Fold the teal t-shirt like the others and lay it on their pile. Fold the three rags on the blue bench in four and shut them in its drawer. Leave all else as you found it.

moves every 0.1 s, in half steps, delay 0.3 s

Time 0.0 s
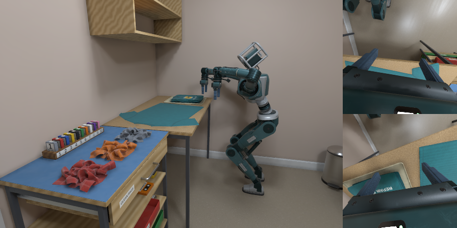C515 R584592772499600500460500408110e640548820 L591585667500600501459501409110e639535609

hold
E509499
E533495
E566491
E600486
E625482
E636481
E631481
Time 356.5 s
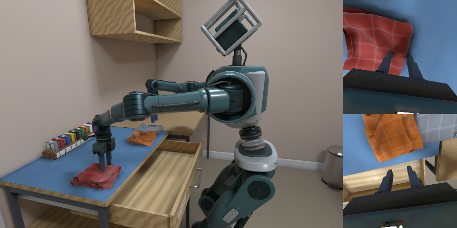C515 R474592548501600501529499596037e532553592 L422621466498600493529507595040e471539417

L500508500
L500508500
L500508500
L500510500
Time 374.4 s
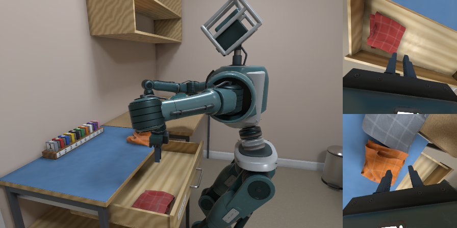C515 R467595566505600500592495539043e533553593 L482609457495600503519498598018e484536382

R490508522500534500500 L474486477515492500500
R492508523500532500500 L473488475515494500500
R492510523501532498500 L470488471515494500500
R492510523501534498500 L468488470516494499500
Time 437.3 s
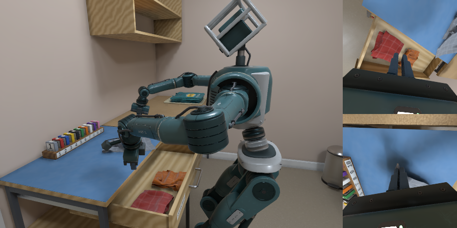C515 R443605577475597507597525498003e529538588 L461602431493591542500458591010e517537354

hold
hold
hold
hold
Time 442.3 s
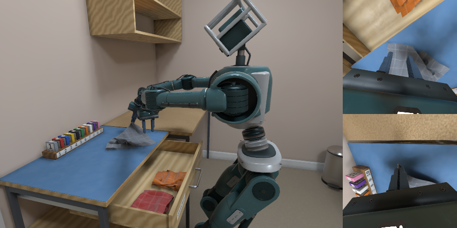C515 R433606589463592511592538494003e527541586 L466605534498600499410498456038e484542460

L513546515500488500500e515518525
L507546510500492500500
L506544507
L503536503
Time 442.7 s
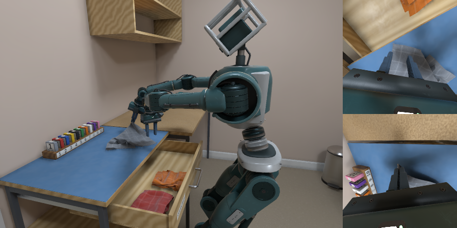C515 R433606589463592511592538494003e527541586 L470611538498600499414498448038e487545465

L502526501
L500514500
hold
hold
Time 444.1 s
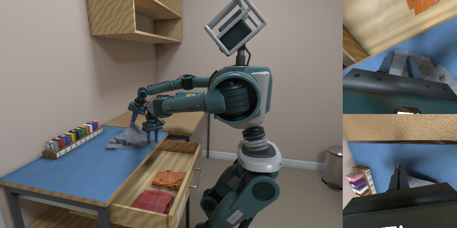C515 R433606589463592511592538494003e527541586 L471624539498600499416498445038e490552468

hold
hold
hold
R498500501
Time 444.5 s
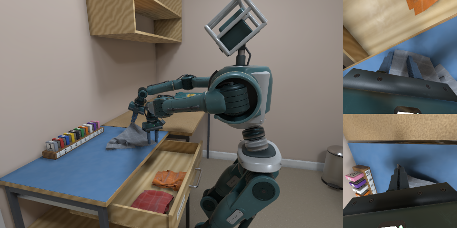C515 R433606589463592511592538494003e527541586 L471624539497600499416497445038e491552468

hold
L500508500500500500500
hold
L500508500500500500500
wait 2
L500508500500500500496
L498508499
L495508497500500500492
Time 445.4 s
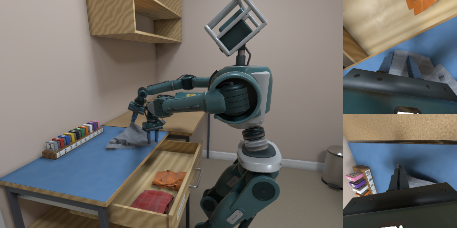C515 R433606588463592511592538494003e527541586 L471624539497600498416496445038e491552469

hold
L498508499500500500495
L497508497
L498506499501500502495
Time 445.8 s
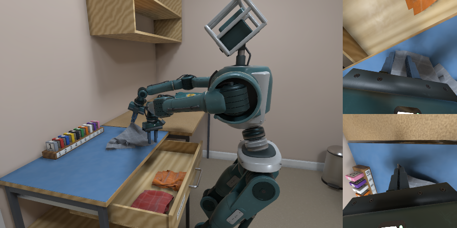C515 R433606588463592511592538494003e527541586 L470624539496600498417496445029e491552469

L497508497
L499508498500502500495
L498508499498502501500
L498508499498500501496
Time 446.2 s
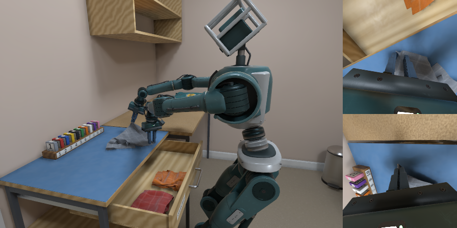C515 R433606588463592511592538494003e527541586 L469624538495600497417494445019e491552468

hold
L498508499500500500497
L497508497
L497508497
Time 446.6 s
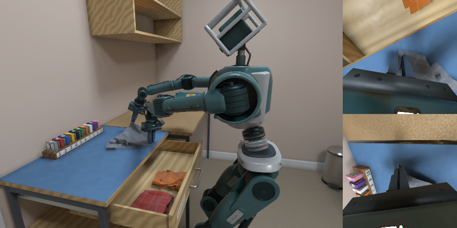C515 R433606588463592511592538494003e527541586 L469624538494600496416493445010e491551469

L495508497
hold
L495508497
hold
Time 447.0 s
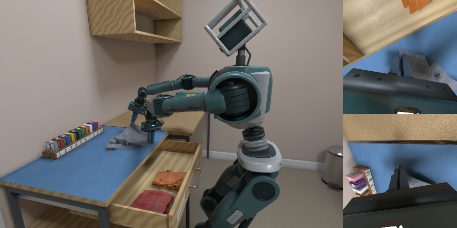C515 R433606589463592511592538494003e527541586 L468624537494600496416493446007e491551468

hold
L495504497
L495502497
L497500497
L497498497
L498498499500500500495
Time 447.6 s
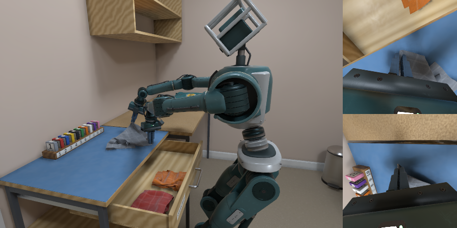C515 R433606589463592511592538494003e527541586 L468624537494600496416493445006e491551468

L500498500
hold
hold
hold
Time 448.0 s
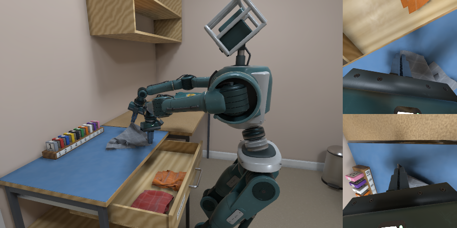C515 R433606589463592511592538494003e527541586 L467623537494600496417493445003e490551468

L500500500
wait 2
R501494498 L499488496502502499500
R503486497499500498500 L498476492502504499500
R505476494501498496500 L494460487502504499500
R505470490500498492500 L494452485503506497500
R509464487500498492500 L492444479505508496500
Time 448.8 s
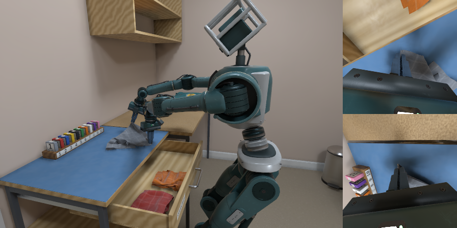C515 R433605588463592511592538494003e527541586 L468622537494600497416493446002e489551467

R511460486498498492500 L493440475503510497500
R514458485498498492500 L492438471501512498500e477460463
R514458485497500490500 L492438471502514499500
R518458482497500490500e498470499 L490440465502516499500
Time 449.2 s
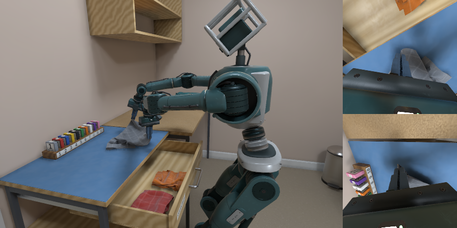C515 R434599587467594510594534495003e527538586 L466613534495600500414496449002e485546460

R519458480498502492500 L491442463500518500500
R521456479498502492500 L491444461498518501500
R523458479496502493500 L491444461498518501500
R524456476496502493500 L490446459498516501500
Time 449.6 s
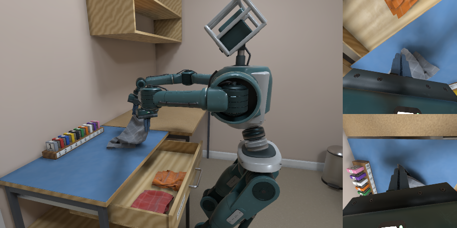C515 R437592584472596509596529495003e527533586 L464601528496600501410497457002e480538452

R526458474497502490500 L490446457501516502500
R528456473497502490500 L490446457501518502500
R527456471498502492500 L487446456500518500500
R527456471496504493500 L488448458498518499500
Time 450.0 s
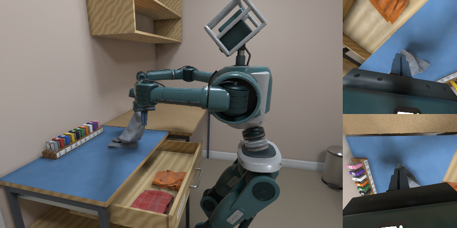C515 R442582580477597507597523494003e529528588 L462589520496600501405496469002e477532443

R528456467496508493500 L488446458498520501500e499470461
R529454463496508493500 L487444456498520501500e501468460
R528452461498508492500 L489444453498520499500e501472462
R529454458498508492500 L489446453498520499500e503474462
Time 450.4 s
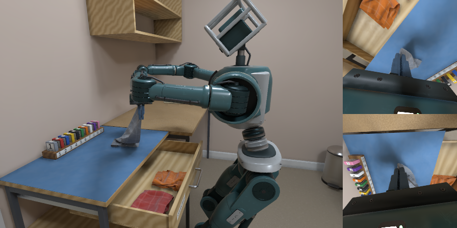C515 R448572573483598505598517491003e530523588 L460576510495600502402496482002e476527434

R531456456496508495500 L489448453499520498500
R533458457496508495500e505472496 L489450453500518500500
R533458457496508493500 L489454455498518501500
R535464456496506493500 L490458459498520499500
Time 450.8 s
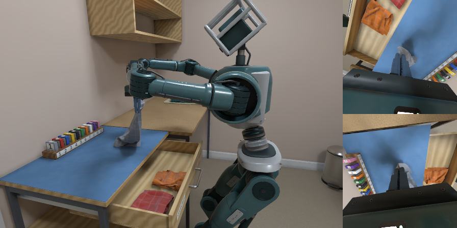C515 R454562565488599504598512485003e531518587 L457565500496600502400496497002e476521426

R537468456498508492500 L495462460497518497500
R542468457498508492500 L498464459499518498500
R543470454498508492500 L505468459499518498500e509480468
R542476459496508495500 L508474462499516496500e512472469
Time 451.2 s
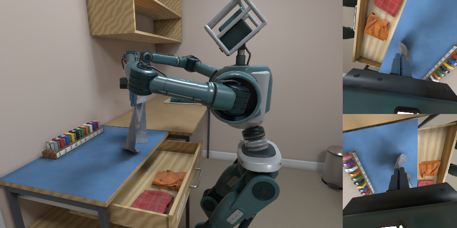C515 R461554557492600503598508480003e532513587 L455556492496600501401496509002e477517419

R537480464496508495500 L509476468497512497500e511476474
R531486472 L509482474498510499500e508484479
R523490479499504496500 L507490481499508498500e508488483
R511494488 L504494491
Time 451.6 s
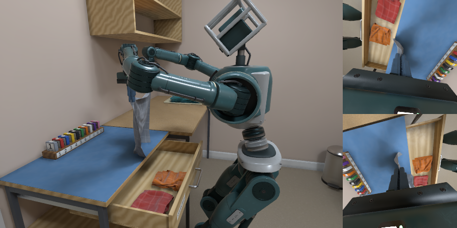C515 R471548546497600501596503474003e533510586 L455548482499600501403499524002e479513412

R503498495
hold
hold
hold
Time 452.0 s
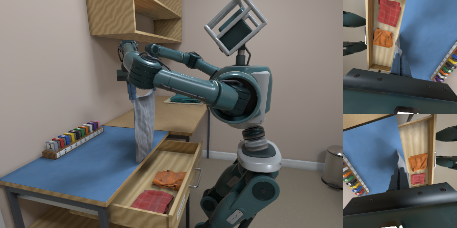C515 R476545542499600501596501471003e534508586 L457545478500600500404500529002e480510408

hold
hold
hold
hold
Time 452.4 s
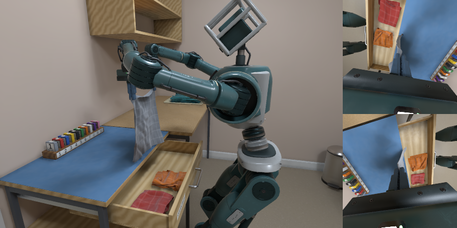C515 R476545542499600500596501471003e534508586 L457545478500600500404500529002e480510409

hold
hold
hold
hold
